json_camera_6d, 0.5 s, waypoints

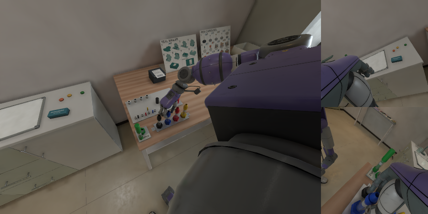R 44 35 597, 0 64 77, -83 43 -36, 31, tips 15 24 124, 23 70 126, 6 70 126, -10 40 66. L -468 72 113, 0 64 77, 71 54 -45, 96, tips 15 12 123, 21 -106 124, 4 -106 125, -13 -107 122. Base. Head -45 50. Camera 578, 0 -64 -77
{"right": {"position": [0.044, 0.035, 0.597], "rotation": [0.555, 0.635, -0.537, -0.832, 0.427, -0.355], "gripper": 0.031, "thumb": [0.015, 0.024, 0.124], "index": [0.023, 0.070, 0.126], "middle": [0.006, 0.070, 0.126], "ring": [-0.010, 0.040, 0.066]}, "left": {"position": [-0.468, 0.072, 0.113], "rotation": [0.707, -0.543, 0.453, 0.707, 0.543, -0.453], "gripper": 0.096, "thumb": [0.015, 0.012, 0.123], "index": [0.021, -0.106, 0.124], "middle": [0.004, -0.106, 0.125], "ring": [-0.013, -0.107, 0.122]}, "base": [0.000, 0.000, 0.000], "head": [-0.785, 0.873]}

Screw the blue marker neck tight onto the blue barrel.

{"right": {"position": [0.044, 0.035, 0.597], "rotation": [0.997, -0.062, 0.050, 0.080, 0.767, -0.637], "gripper": 0.031, "thumb": [0.015, 0.024, 0.124], "index": [0.023, 0.070, 0.126], "middle": [0.006, 0.070, 0.126], "ring": [-0.010, 0.041, 0.066]}, "left": {"position": [-0.469, 0.072, 0.113], "rotation": [0.707, -0.543, 0.453, 0.707, 0.543, -0.453], "gripper": 0.096, "thumb": [0.015, 0.012, 0.123], "index": [0.021, -0.106, 0.124], "middle": [0.004, -0.106, 0.125], "ring": [-0.013, -0.107, 0.122]}, "base": [0.000, 0.000, 0.000], "head": [-0.785, 0.873]}
